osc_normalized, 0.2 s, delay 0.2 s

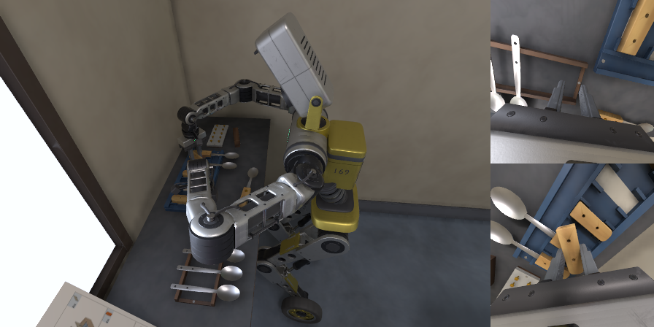R 509 -57 80, 0 -1 -100, 52 85 -1, 29. L 354 218 76, 0 0 -100, 12 -99 0, 28. Base. Camera 68 722 792, 20 -72 -66, -97 -24 -3

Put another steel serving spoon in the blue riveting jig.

[-0.024, 0.259, -0.018, -0.006, -0.004, 0.345, 0.99, -0.085, 0.245, -0.032, 0.000, 0.000, 0.000, 0.49, 0.000, 0.000, 0.000]
